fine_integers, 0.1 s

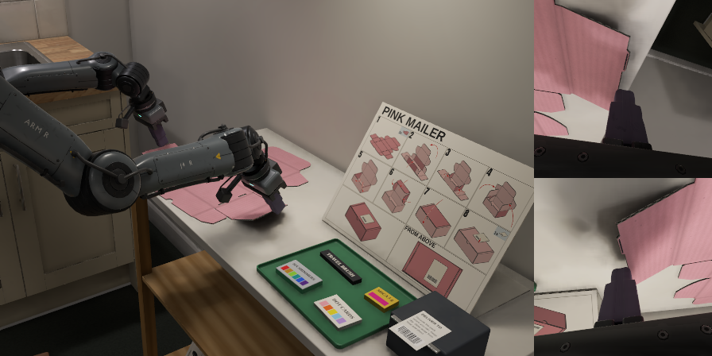R 702 -183 44, 52 5 -86, -12 99 -1, 0. L 643 286 41, 37 6 -93, -14 99 1, 0. Base. Camera -17 -1141 726, 52 72 -46, 82 -57 3
70190,-18316,4389,-1557,25922,280,0,64315,28583,4060,-1876,27524,551,0,0,0,0

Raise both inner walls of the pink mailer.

66753,-19776,5126,-961,26598,306,34,63497,25608,4962,-1086,27592,122,4,-1,0,0
